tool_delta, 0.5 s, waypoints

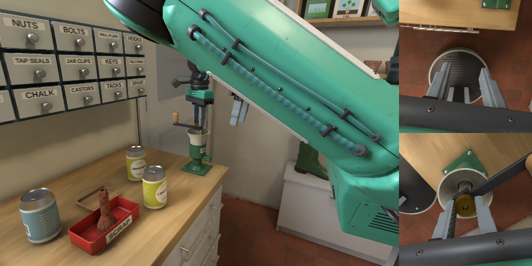R 2 217 759, 0 100 0, -59 0 80, 27. L 117 162 598, -14 99 8, 55 0 84, 42. Camera 412, 1 33 95, 100 -3 0

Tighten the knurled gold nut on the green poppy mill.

R500499499500500444511 L500501500500501501500
